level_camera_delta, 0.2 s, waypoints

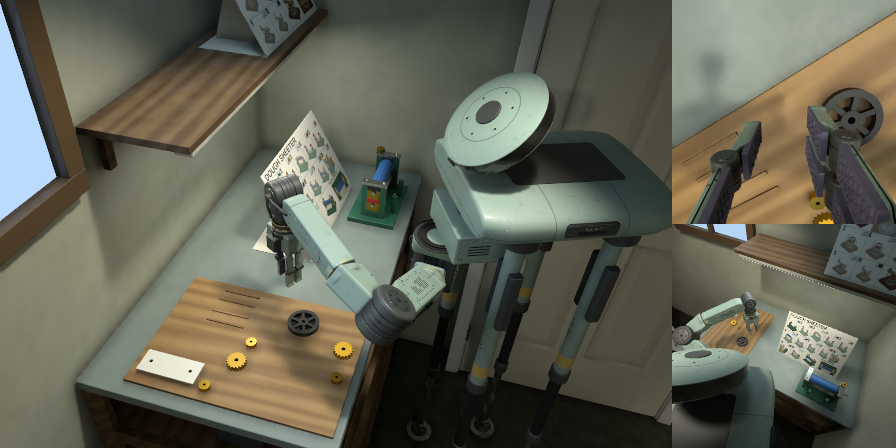R -94 961 1047, 1 100 0, 67 0 -74, 36. Base. Camera 1082, 2 61 79, 100 -3 0

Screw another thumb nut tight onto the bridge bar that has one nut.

R476512452500484501500 B500500500
